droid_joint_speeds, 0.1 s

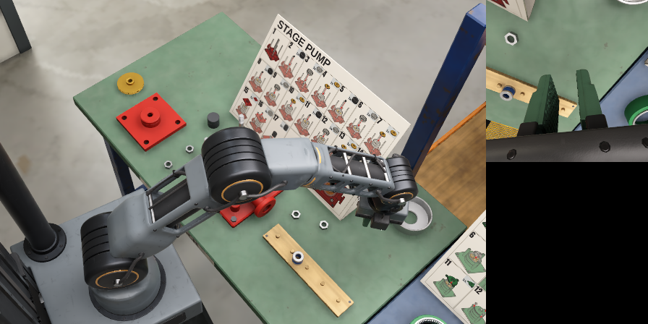R joints 16 39 84 6 55 111, 579 -132 142, 6 7 -100, 76 -65 0, 22. Torso joints 498. Base. Camera 45 -479 1254, 27 46 -85, 88 -48 2

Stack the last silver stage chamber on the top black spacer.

[-0.16, 0.94, -1.22, -0.02, 0.28, 0.19, 0.76, 0.000, 0.000, 0.000, 0.00]
